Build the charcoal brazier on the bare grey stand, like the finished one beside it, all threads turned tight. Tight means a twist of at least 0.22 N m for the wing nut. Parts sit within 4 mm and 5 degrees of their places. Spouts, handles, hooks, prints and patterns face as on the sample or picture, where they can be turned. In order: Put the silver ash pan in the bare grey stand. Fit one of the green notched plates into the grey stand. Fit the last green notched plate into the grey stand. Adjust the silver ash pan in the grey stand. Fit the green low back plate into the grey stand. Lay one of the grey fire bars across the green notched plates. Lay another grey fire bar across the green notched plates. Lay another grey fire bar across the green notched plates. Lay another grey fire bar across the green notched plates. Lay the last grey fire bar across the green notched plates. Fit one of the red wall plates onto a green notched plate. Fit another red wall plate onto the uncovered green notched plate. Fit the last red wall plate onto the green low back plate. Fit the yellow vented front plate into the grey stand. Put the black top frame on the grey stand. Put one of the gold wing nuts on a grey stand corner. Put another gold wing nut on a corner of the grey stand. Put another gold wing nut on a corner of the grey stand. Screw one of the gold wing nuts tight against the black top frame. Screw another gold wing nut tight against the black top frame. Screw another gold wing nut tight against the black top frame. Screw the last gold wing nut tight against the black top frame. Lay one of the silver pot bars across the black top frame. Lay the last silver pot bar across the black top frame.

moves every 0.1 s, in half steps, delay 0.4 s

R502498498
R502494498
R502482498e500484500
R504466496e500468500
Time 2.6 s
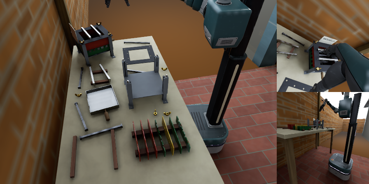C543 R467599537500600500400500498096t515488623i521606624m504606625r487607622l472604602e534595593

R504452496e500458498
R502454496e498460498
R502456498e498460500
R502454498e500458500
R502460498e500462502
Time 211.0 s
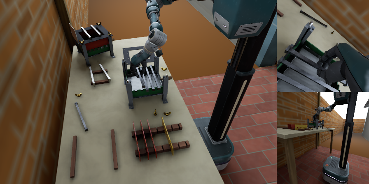C543 R494665456500600500402500481004t515536625i524556626m507556624r490543556l478542551e521597542

R498516500
R502516498
R502518498
R502518498
R502516498
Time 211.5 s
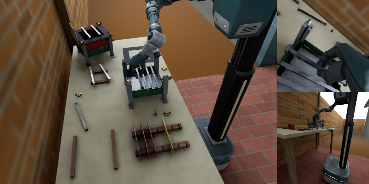C543 R492668457501600500401501485004t515536625i524556626m507556624r490543556l478542551e521598541

hold
R502502500
R502500500
hold
Rt502515495i498492497m499494497
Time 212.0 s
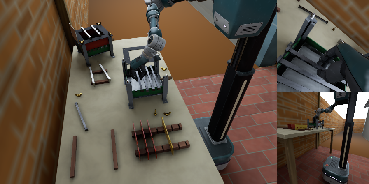C543 R492673457501600500401501485004t515536625i524556626m507556624r490543556l478542551e521601540

Rt501505499i499497499m500498499
Rt500499500i500501500m500501500
Rt500499500i500501500m500501500
Rt500499500i500502500m500502500
Rt500498500i500503500m500502500
Rt500496500i500504500m500504500
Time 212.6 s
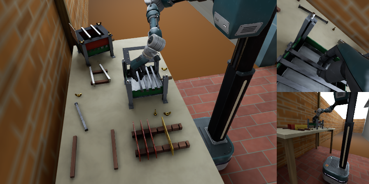C543 R492673457501600500401501485005t515536625i524556626m507556624r490543556l478542551e521601541

Ri500504500m500503500
Rt500499500r500500503l500499501
hold
Rr500500503l500499501
Rl500500501
Rr500499501l501500501
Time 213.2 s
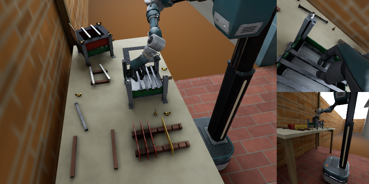C543 R492673457501600500401501485015t515531625i524561626m507561624r490543556l478542551e521601541

R502500498r500499501l501500502
hold
R502496498r500499501
R502482498r500499501l500500502
R502462498r500499502l500499502e496478506
R502440498m499501501l501498503e493464509
R502424498r500500502l501499503e493458511
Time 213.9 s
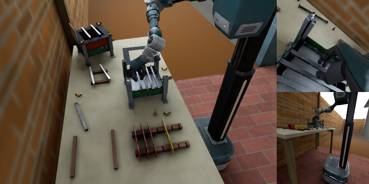C543 R492673457501600500401501485015t515531625i524562626m507561624r490542560l478540554e521601541

R502416500r500500502e493456509
R502418500r500500502l500500502
R502436498r500500502
R502456498l500500501
R502476498r500499501
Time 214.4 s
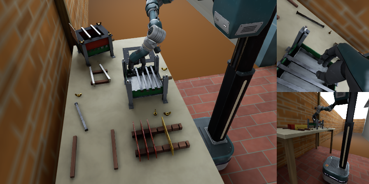C543 R492659457501600500401501485016t515531625i524562626m506562625r490541563l479539557e520594542

hold
hold
hold
hold
hold
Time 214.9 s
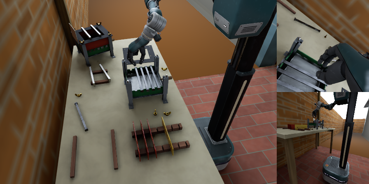C543 R492646457501600500401501485016t515531625i524562626m506563625r490540566l479539559e519587543

R504500496
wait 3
B503501500
B510506500
B520513501
B531519501
B540524502
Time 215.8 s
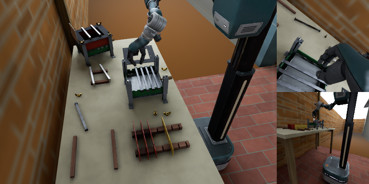C543 R493646457501600500401501485016t515531625i524562626m506563625r490540566l479539559e519587543

R498502498 B545527502
B547529502
B546528501
B543526501
B538523501
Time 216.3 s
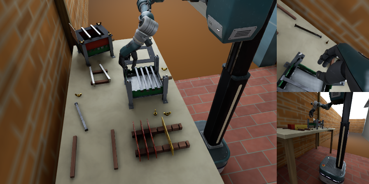C543 R480646445501600500401501484016t515531625i524562626m506563625r490540566l479539559e508587533

R504498500 B530519501
B520513501
B509506501
hold
hold
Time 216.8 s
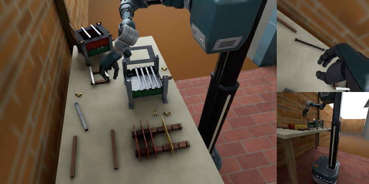C543 R459646426501600500401501484016t515531625i524562626m506563625r490540566l479539559e487587515

hold
hold
hold
hold
hold
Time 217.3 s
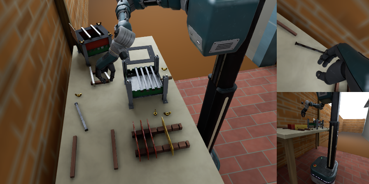C543 R457646424501600499401501484016t515531625i524562626m506563625r490540566l479539559e482587510

hold
R487516493500496500500t500498500i500503500m500503500
R465536487500492500500t500497500
R445558482500488500500
R432570478500484502500
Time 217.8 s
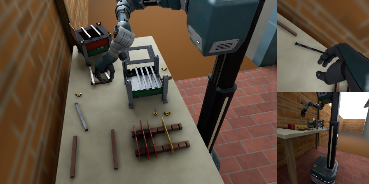C543 R456646423501600500401501484016t515531625i524562626m506563625r490540566l479539559e482587510

R426576476500482502500e494526473
R426576476500482502500e491524463
R424576476500482502500e491528457
R424578476498482502500e492532451
R426578476498484504500e493532443
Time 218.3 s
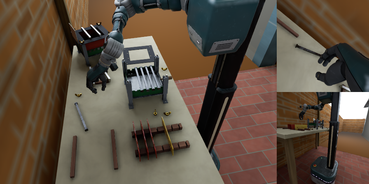C543 R443660419502600500404502474022t515528625i524565626m506565625r490540566l479539559e482592506

R432572478500484504500
R445556482500488502500
R461538487500492502500
R481518492
R494504498498498502500
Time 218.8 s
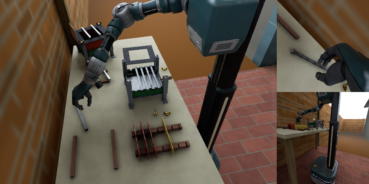C543 R422681413501600500409501459022t515528625i524565626m506566625r490540566l479539559e479599494

hold
R502498500500500502500
hold
hold
hold
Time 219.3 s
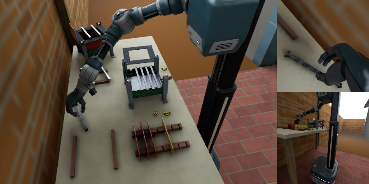C543 R415688411500600500412500453022t515528625i524565626m506566625r490540566l479539559e479604485

hold
R504500498
R506500498
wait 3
R502512504
R499524508500500498500
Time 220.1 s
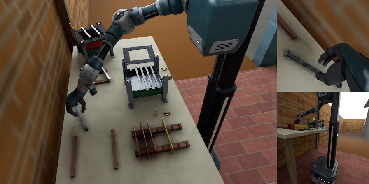C543 R415688411500600500411499453022t515528625i524565626m506566625r490540566l479539559e479604485

R502534504
R502532498
R504520498
hold
hold
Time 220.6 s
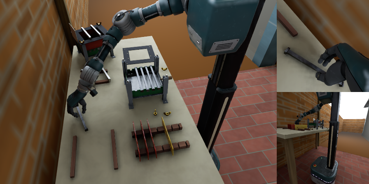C543 R415692412501600500411500454022t515528625i524565626m506566625r490540566l479539559e479605485

Rt500507500i500494500m500495500
hold
Rt500508500i500493500m500495500
Rt500508499i500493500m500495500
Rt500508499i500493500m500495500
Rt500504499i499499499m500495500
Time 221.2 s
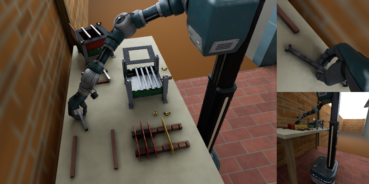C543 R415695412501600500411500453022t515528625i524565626m506565625r490540566l479539559e480608483

Ri499496499m500499500
Rt501512496i498493497m500497498r500500499
Rt502519493i498489496m500493496r500500497l501500498
Rt503524491i497487495m499491495
Rt503523491r500500497l501500497
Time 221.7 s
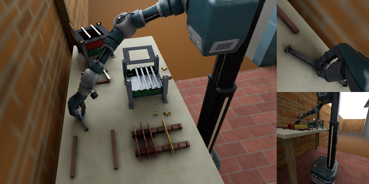C543 R415695412501600500411500454007t515535626i525557627m506557626r490540566l479539559e480608483

Rr500500497
Rr500500497l501500497
Rr500500497
hold
R502488500r500501497l500500498
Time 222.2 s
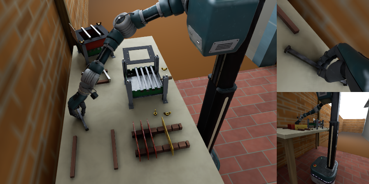C543 R415695412500600500411500454004t514537625i524556626m506557625r490540563l479539557e480608483

R502466500
R500432498e486458519
R502406498r499501499l500501499e484444527
R502392498e486440529
R504390498502500500500e488442525
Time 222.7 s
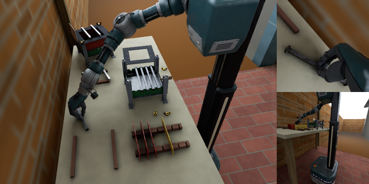C543 R415695412501600500411501453004t514537625i524556626m505557625r491540559l480539554e480608483

R502390498r500501499l500501499e490440521
R502392498
R502408500
R502430500r500502499l500501500
R502458498
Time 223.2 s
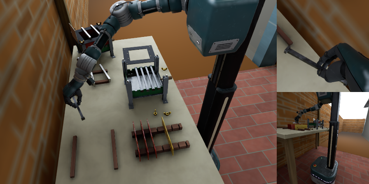C543 R415671412500600500411500454004t514537625i524556626m505557625r490541557l479540552e477594491

R502480496
hold
hold
hold
B497500500
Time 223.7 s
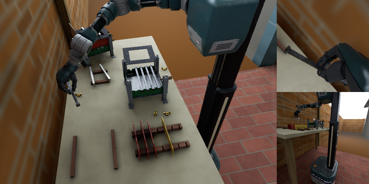C543 R415650412500600500411500454004t514537625i524556626m505557625r490543556l478542551e476583495

B488502500
B475506499
B462509499
B451511499
B443512499
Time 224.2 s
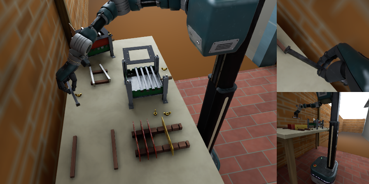C543 R415650412501600500411501454004t514537625i524556626m505557625r490543555l478542551e476583495

B439514498
B438514498
B440514499
B444512499
B452511499
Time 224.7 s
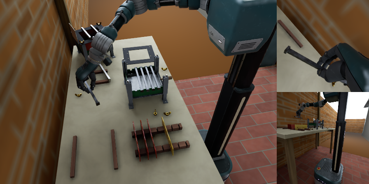C543 R440649412500600500411500454004t514537625i524556626m505557625r490543556l478542551e498583495

Rm500490495 B461509499
B473506499
Rt503521491 B486503499
hold
hold
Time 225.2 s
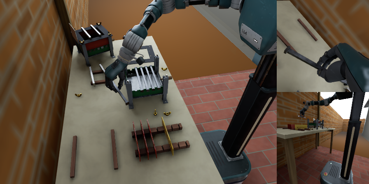C543 R471649412500600500411500454004t514537625i524556626m505557625r490543556l478542551e530583494

hold
hold
hold
hold
hold
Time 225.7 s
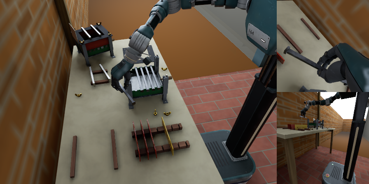C543 R475650412501600500411501455004t514537624i524556626m506557625r490543556l478542551e538584494

hold
hold
hold
R511488519500504500500
R516478545500508500500
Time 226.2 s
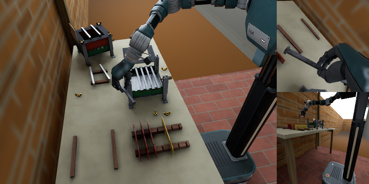C543 R476650412500600500411500455004t514537624i524556626m506557625r490543556l478542551e538583494

R522470572500514500500
R529470589500518500500
R530486595500518500500e538488579
R532508597500518500500e542496576
R531532593500518500500e541508564
R529550587500518498500
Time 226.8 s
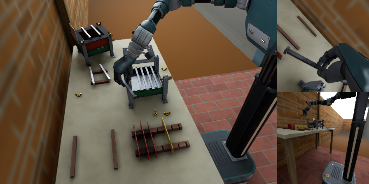C543 R479646421500600500408500460004t514537624i524556626m506557625r490543556l478542551e541582502

R524566572502514498500
R520574556502510500500
R513566537500508500500
R508548523
R505524510
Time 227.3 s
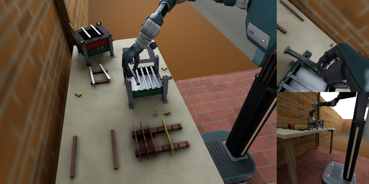C543 R486651447500600499403500476004t514537624i524556626m506557625r490543556l478542551e552582522

hold
hold
hold
hold
hold
